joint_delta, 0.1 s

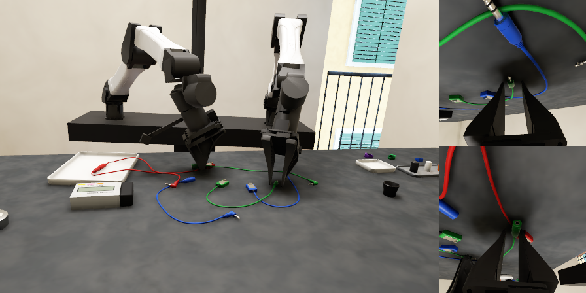R joints 33 59 50 59 64 -60, 483 23 836, -7 48 -88, -99 -11 1, 20. L joints 9 38 93 11 81 -12, 574 201 833, 58 -25 -78, 41 91 0, 25. Camera 1258 19 1109, -96 6 -28, 5 100 5

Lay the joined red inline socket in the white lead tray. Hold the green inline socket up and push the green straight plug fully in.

R500500502498499500480 L500500500497496502475
